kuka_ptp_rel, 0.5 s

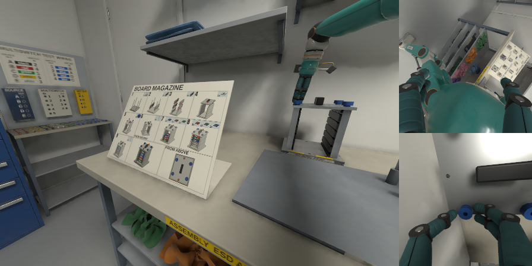R joints 31 108 -36 44 114 -83 -144, 283 -807 214, 14 -11 -98, -13 98 -13, 31, tips 0 -24 145, 12 23 147, -12 24 147. L joints -53 30 52 131 -61 87 -59, 94 362 85, 40 -71 -58, 61 -27 75, 126, tips 0 75 145, 12 -74 147, -12 -74 147. Torso joints 478. Base. Head -46 16. Camera 173 -67 229, 67 -69 -28, -72 -70 0

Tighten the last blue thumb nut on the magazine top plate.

R: PTP_REL {A1 -0.89, A2 0.07, A3 0.39, A4 0.09, A5 0.59, A6 0.34, A7 -17.64}
R: GRIP(31.1)
